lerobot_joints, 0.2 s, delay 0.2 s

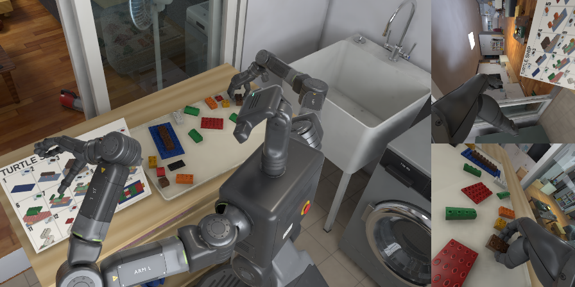R joints 58 71 -55 55 114 -69 -69, 477 -566 30, 0 0 -100, 74 67 0, 27, tips 15 24 124, 24 66 125, 7 66 125, -10 40 62, -21 39 56. L joints 98 63 -45 126 52 -110 1, 424 369 412, 37 69 -62, -92 36 -15, 96, tips 15 12 123, 21 -106 124, 4 -106 125, -13 -107 122, -28 -104 102. Torso joints 277. Base. Camera -268 670 1201, 40 -57 -72, -80 -60 4
{"right_j1.pos": 58.1, "right_j2.pos": 71.0, "right_j3.pos": -54.7, "right_j4.pos": 54.6, "right_j5.pos": 114.4, "right_j6.pos": -69.3, "right_j7.pos": -69.2, "right_grip.pos": 28, "right_thumb_x.pos": 15.0, "right_thumb_y.pos": 24.2, "right_thumb_z.pos": 123.9, "right_index_x.pos": 23.5, "right_index_y.pos": 66.3, "right_index_z.pos": 125.2, "right_middle_x.pos": 6.6, "right_middle_y.pos": 65.7, "right_middle_z.pos": 125.3, "right_ring_x.pos": -9.9, "right_ring_y.pos": 40.4, "right_ring_z.pos": 62.3, "right_little_x.pos": -20.8, "right_little_y.pos": 39.1, "right_little_z.pos": 56.2, "left_j1.pos": 97.9, "left_j2.pos": 63.3, "left_j3.pos": -45.2, "left_j4.pos": 126.0, "left_j5.pos": 52.1, "left_j6.pos": -109.6, "left_j7.pos": 1.2, "left_grip.pos": 100, "left_thumb_x.pos": 15.1, "left_thumb_y.pos": 12.0, "left_thumb_z.pos": 123.1, "left_index_x.pos": 21.1, "left_index_y.pos": -105.7, "left_index_z.pos": 124.2, "left_middle_x.pos": 4.0, "left_middle_y.pos": -106.2, "left_middle_z.pos": 125.3, "left_ring_x.pos": -12.5, "left_ring_y.pos": -106.9, "left_ring_z.pos": 121.5, "left_little_x.pos": -28.1, "left_little_y.pos": -104.4, "left_little_z.pos": 102.2, "t1.pos": 276.5, "forward.pos": 0.0, "left.pos": 0.0, "turn_left.pos": 0.0}

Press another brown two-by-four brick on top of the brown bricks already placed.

{"right_j1.pos": 59.4, "right_j2.pos": 75.0, "right_j3.pos": -55.1, "right_j4.pos": 69.3, "right_j5.pos": 108.9, "right_j6.pos": -63.2, "right_j7.pos": -49.7, "right_grip.pos": 13, "right_thumb_x.pos": 16.0, "right_thumb_y.pos": 41.0, "right_thumb_z.pos": 120.0, "right_index_x.pos": 22.4, "right_index_y.pos": 57.8, "right_index_z.pos": 123.4, "right_middle_x.pos": 6.3, "right_middle_y.pos": 56.2, "right_middle_z.pos": 122.3, "right_ring_x.pos": -9.8, "right_ring_y.pos": 40.4, "right_ring_z.pos": 58.3, "right_little_x.pos": -20.7, "right_little_y.pos": 39.7, "right_little_z.pos": 52.9, "left_j1.pos": 97.8, "left_j2.pos": 63.4, "left_j3.pos": -45.1, "left_j4.pos": 126.1, "left_j5.pos": 52.1, "left_j6.pos": -109.4, "left_j7.pos": 1.3, "left_grip.pos": 100, "left_thumb_x.pos": 15.1, "left_thumb_y.pos": 12.0, "left_thumb_z.pos": 123.1, "left_index_x.pos": 21.1, "left_index_y.pos": -105.7, "left_index_z.pos": 124.2, "left_middle_x.pos": 4.0, "left_middle_y.pos": -106.2, "left_middle_z.pos": 125.3, "left_ring_x.pos": -12.5, "left_ring_y.pos": -106.9, "left_ring_z.pos": 121.5, "left_little_x.pos": -28.1, "left_little_y.pos": -104.4, "left_little_z.pos": 102.2, "t1.pos": 276.6, "forward.pos": 0.0, "left.pos": -0.1, "turn_left.pos": 0.0}
